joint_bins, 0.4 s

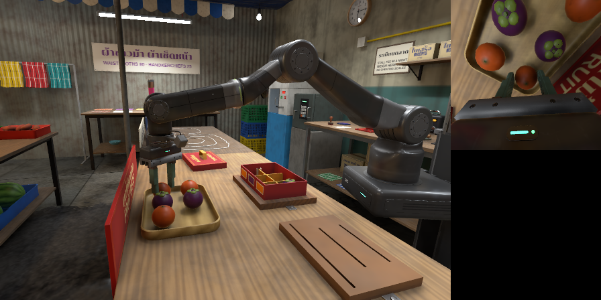R joints -18 74 27 0 79 50, 788 172 49, -1 0 -100, 52 85 0, 49. Torso joints 444. Base. Camera 569 815 316, 6 -97 -24, -100 -7 1

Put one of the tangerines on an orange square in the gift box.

128 127 130 128 126 128 107 128 128 128 128
